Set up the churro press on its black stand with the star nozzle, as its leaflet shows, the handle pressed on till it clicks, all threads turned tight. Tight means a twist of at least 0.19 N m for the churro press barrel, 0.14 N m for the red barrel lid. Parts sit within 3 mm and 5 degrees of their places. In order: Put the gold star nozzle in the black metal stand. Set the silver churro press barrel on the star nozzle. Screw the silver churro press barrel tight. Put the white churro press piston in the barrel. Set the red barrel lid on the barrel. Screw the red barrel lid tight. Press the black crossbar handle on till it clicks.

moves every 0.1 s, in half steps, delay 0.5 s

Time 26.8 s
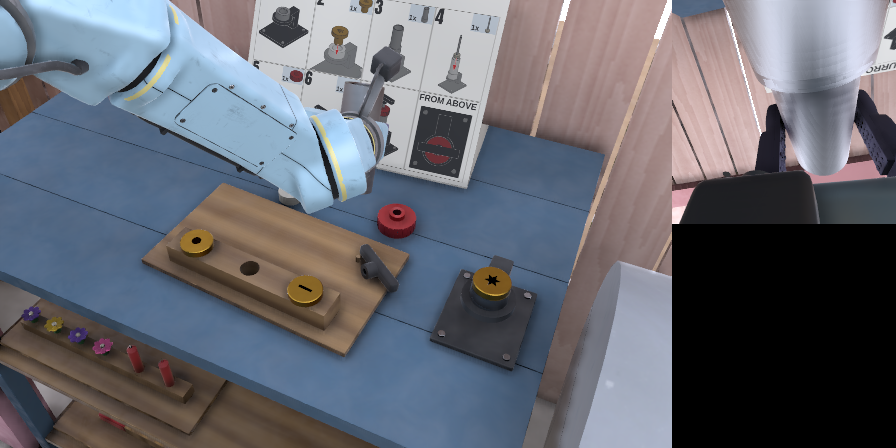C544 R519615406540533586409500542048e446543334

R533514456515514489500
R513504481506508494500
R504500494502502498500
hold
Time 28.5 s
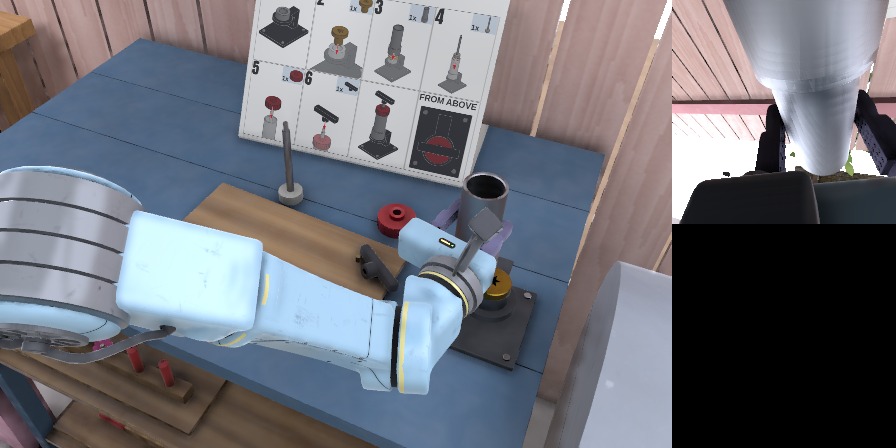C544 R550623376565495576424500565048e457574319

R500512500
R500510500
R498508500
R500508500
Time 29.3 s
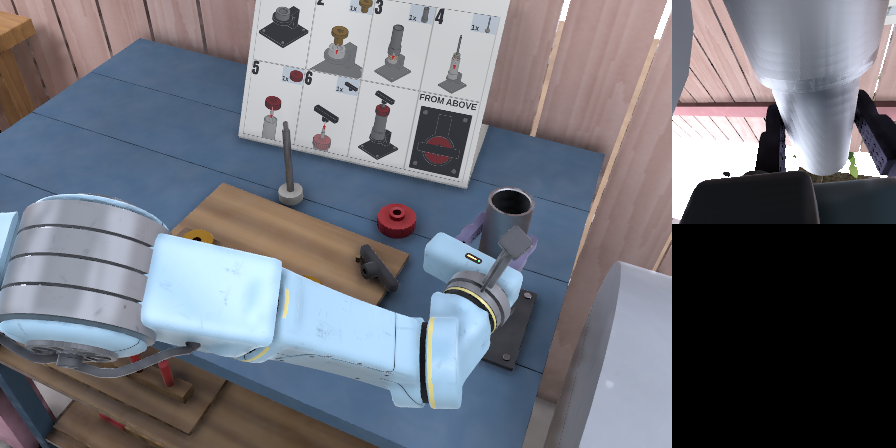C544 R555627375565495576424500565048e458581321

R500516500
R500520500
R500516500
R500508500
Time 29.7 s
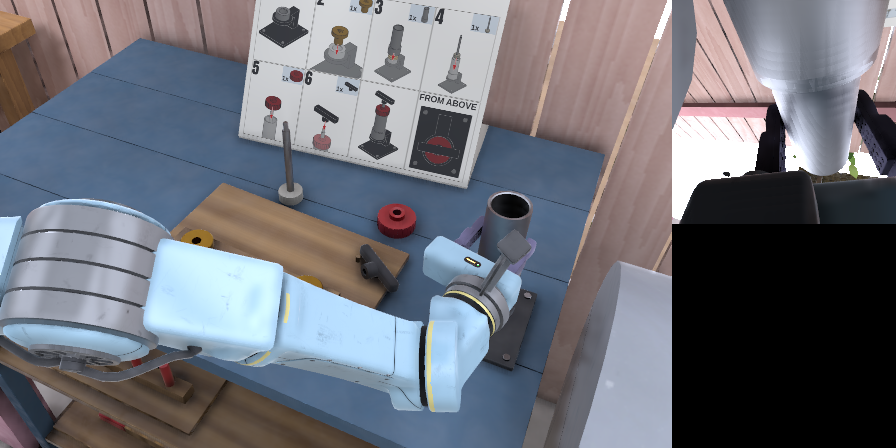C544 R555628375565495576424500565048e458582321

hold
hold
R504504496500500500516
R509502493
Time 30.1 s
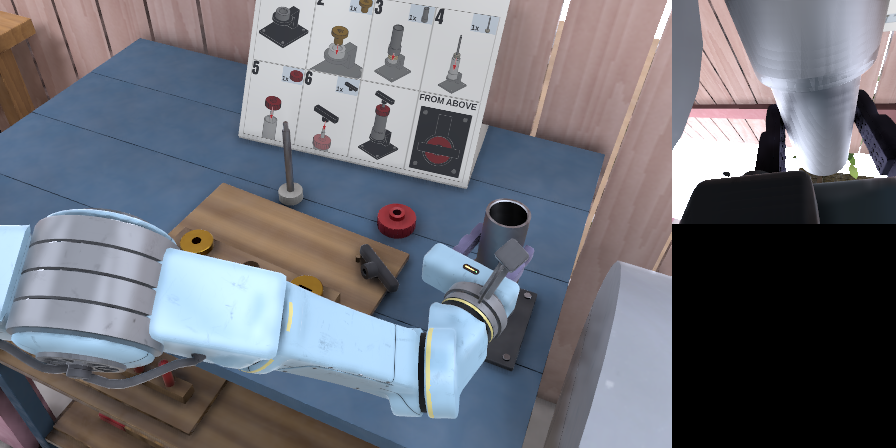C544 R555631375565495576424500565048e459584321

hold
hold
hold
hold
hold
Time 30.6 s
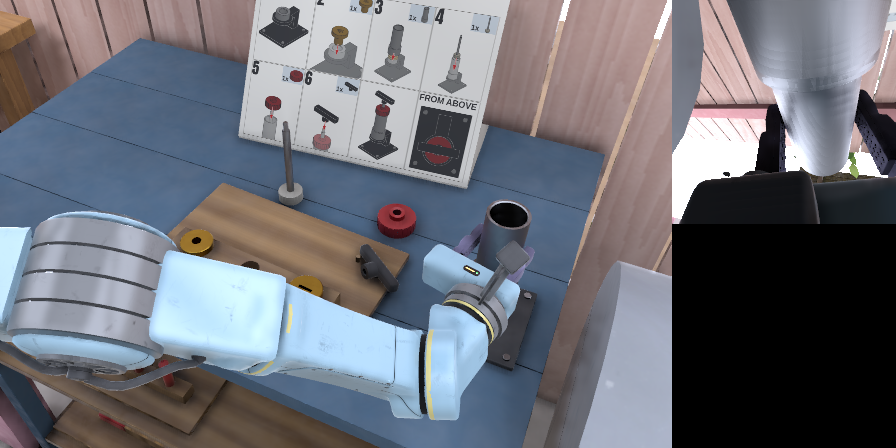C544 R555631374565494576424499565052e459585321

hold
R489500487
R476500472496500498500
R465498457485498491500
R461494457471496480496
R470486470452492464500
R485480487433486453500
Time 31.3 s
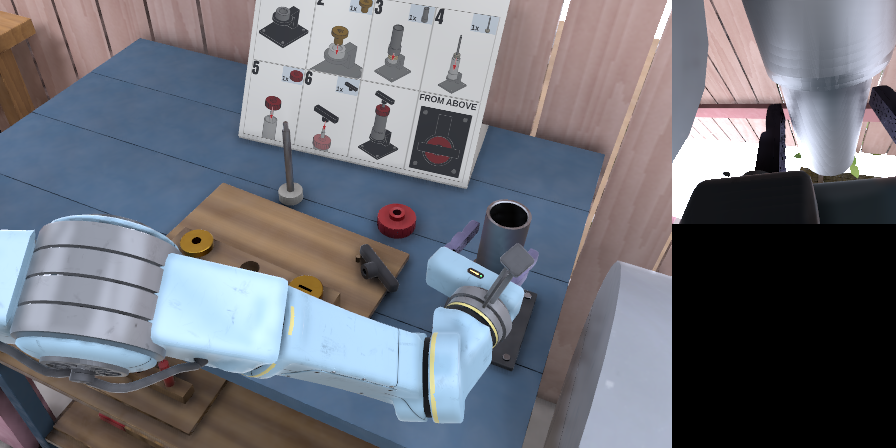C544 R556632374565494576424500565064e459585320

R492478497420478442500
R492478499416472436500
R492476497417464432500
R490476501417458430500
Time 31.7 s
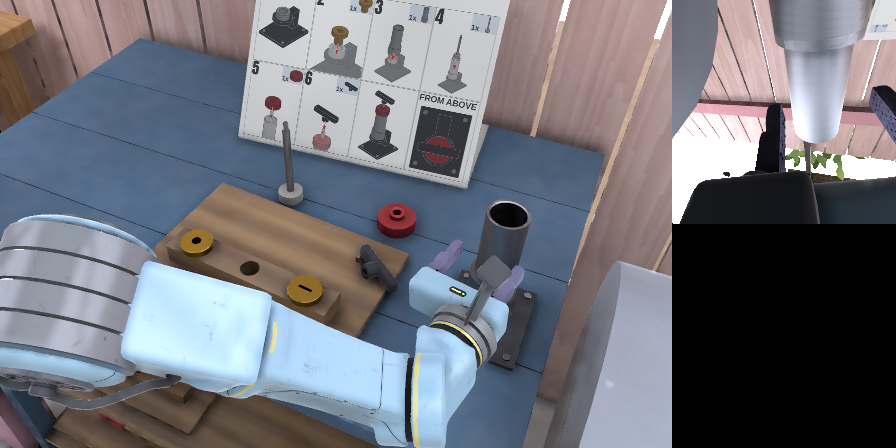C544 R549631366564498577424513564063e456579314

R492480503423452430500
R492480503425446430500
R494480504431440433500
R491480507435434433500
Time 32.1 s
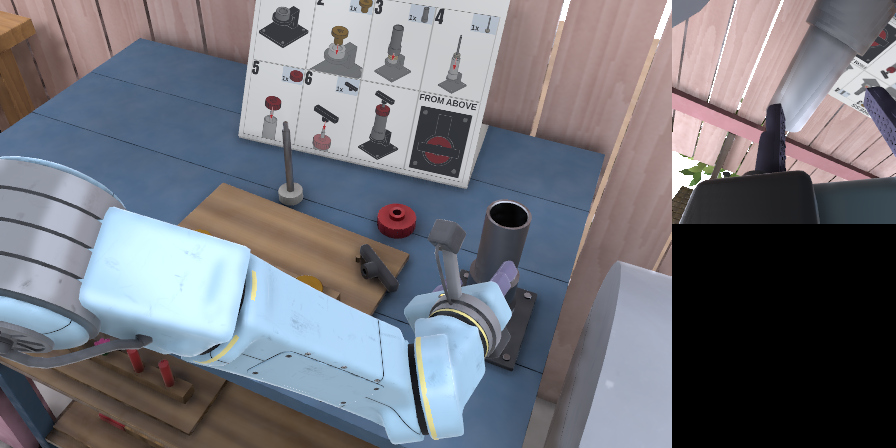C544 R546626364554521582439577521060e454565316

R491484509439428435500
R491484511444424438500
R493486512448418440500
R493488512452414444500
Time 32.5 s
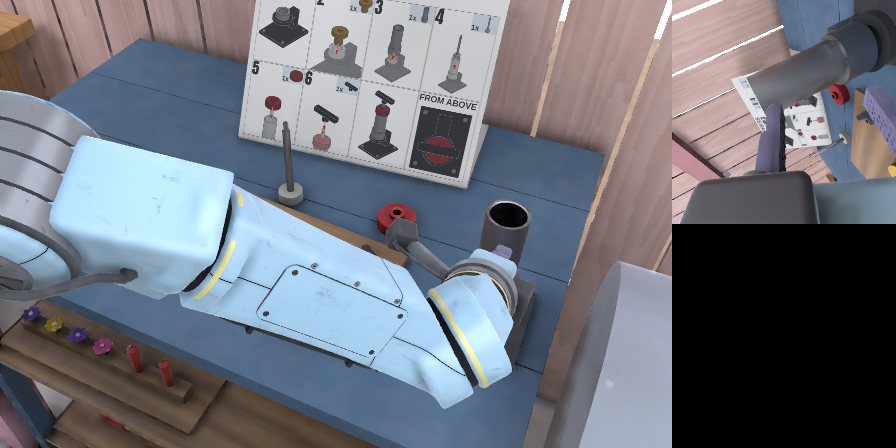C544 R545622364542541581483591462060e452560320

R495490514459418451500
R495492514469424458500
R497494510478438468500
R497496508486454479500
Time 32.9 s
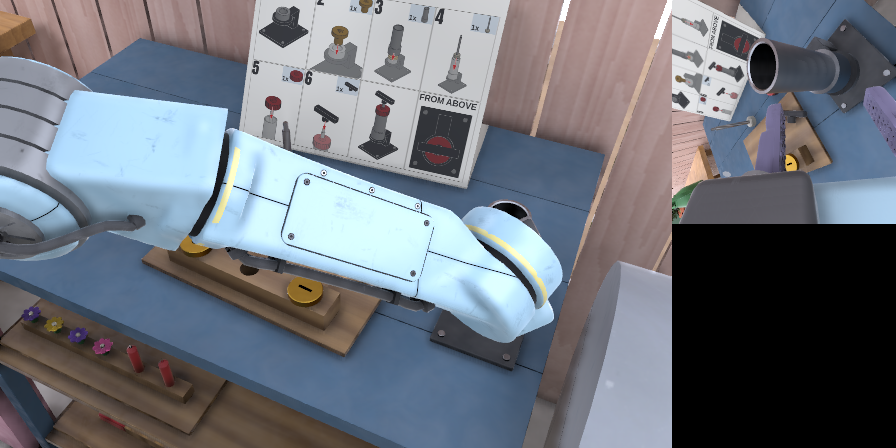C544 R543618366526561575552556436060e453559325

R498498504493476489500
hold
R500500500500500500500
hold
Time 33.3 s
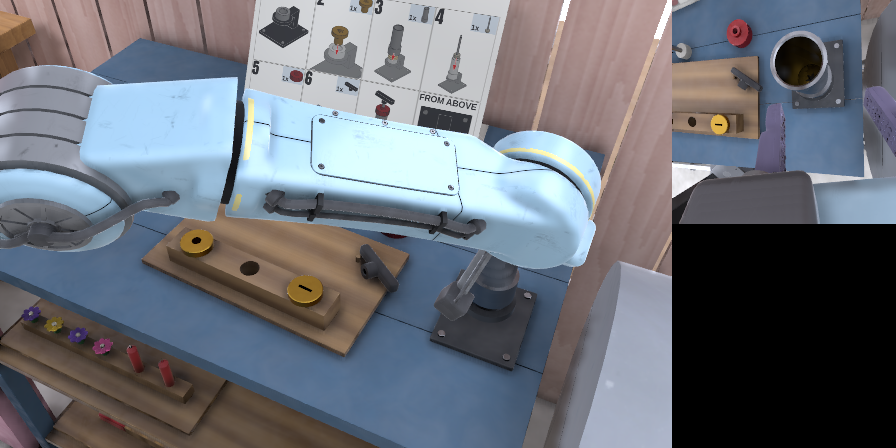C544 R541616369509576564596511473060e456565332

R500502502
R499506508
R501514516500502500500
R500524524
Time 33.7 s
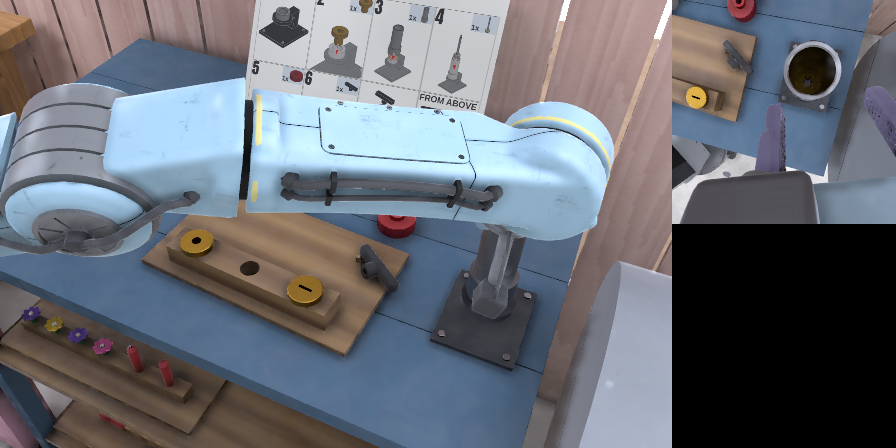C544 R541615370504580560600500493060e458570335

R502534530500502500500
R502538530
R502538530
R502528524
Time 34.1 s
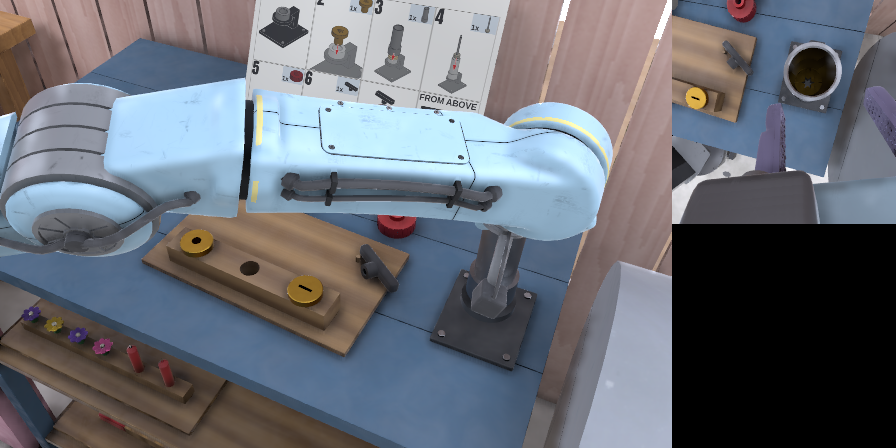C544 R541615371504580560600500493060e458570336

R503522516500500500460
R503512508500500500460
R508504503500500500460
R504500502500500500460
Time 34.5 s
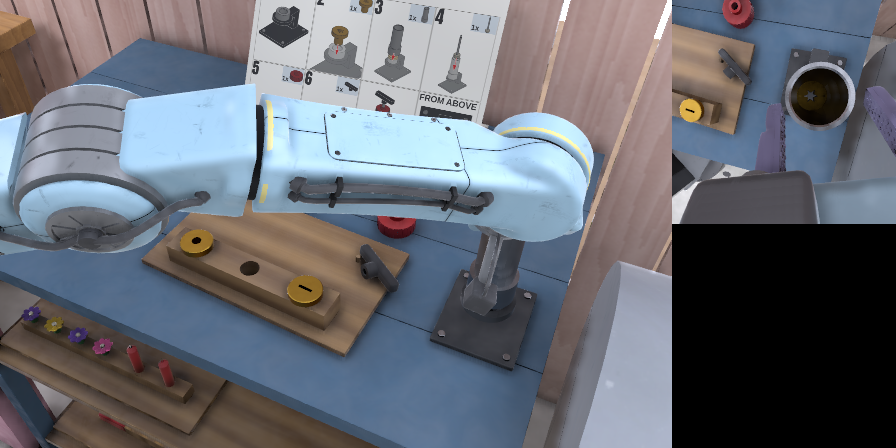C544 R541623378505580560600500492060e458573339

R500500502500500500490
R500500502500500500490
R500500502500500500490
hold
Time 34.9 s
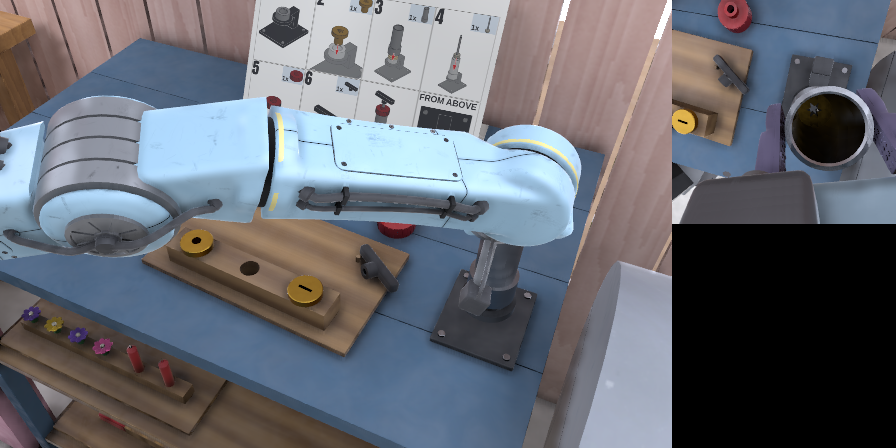C544 R542627381505580560600500492050e459576341

hold
R504502506500518500500
R505502510500538500500
R507502511500544500500e477424510
R507502511498544500500e478434528
R507502511498550500500e478440532
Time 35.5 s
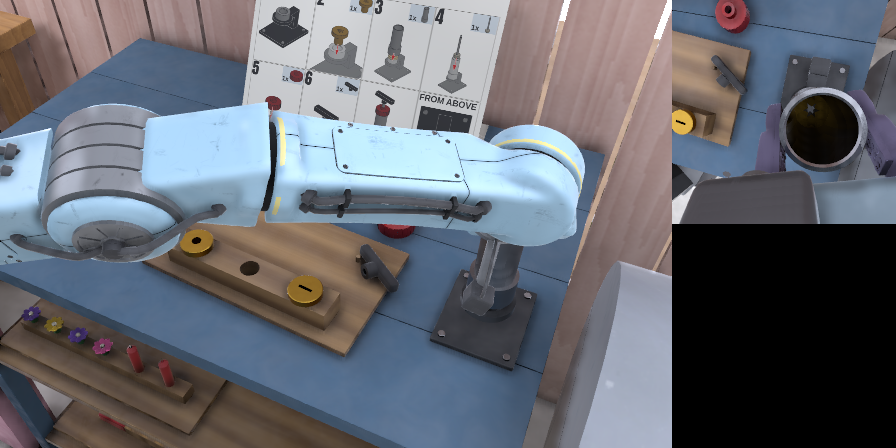C544 R542627381505580560600500492047e459578341

R511502511498564500500
R515502511498576500500
R515502509498580502500
R516504507498574502500
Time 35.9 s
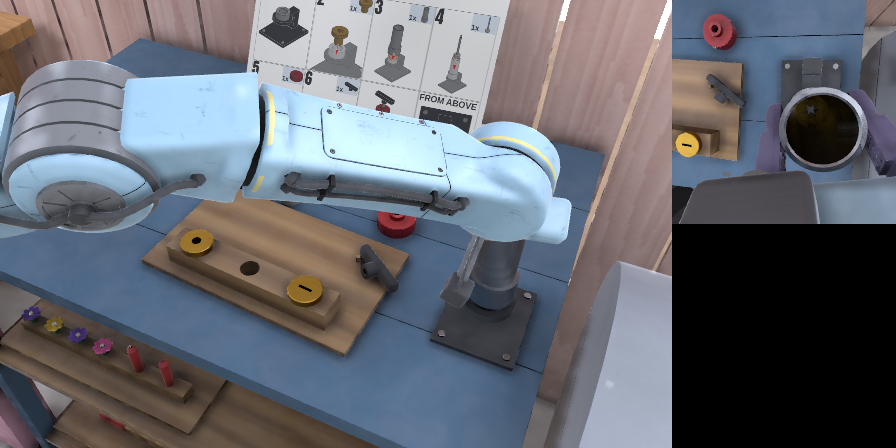C544 R543627382518579558595500470047e456566341

R514504505498570502500
R514504503498566502500
R514502501498564502500
R512502499498564500500
